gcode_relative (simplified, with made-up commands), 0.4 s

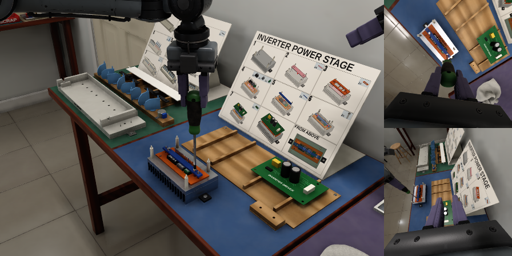R 462 -166 381, 12 76 -64, 99 -16 0, 22. L 233 64 248, 2 -3 -100, 53 -85 3, 32. Base. Camera -281 -431 601, 62 60 -51, 70 -72 -1

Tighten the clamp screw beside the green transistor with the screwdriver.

T2 G91 G1 X0.8 Y-1.4 Z-1.1 A0.2 B0.0 C-48.8 S22.4
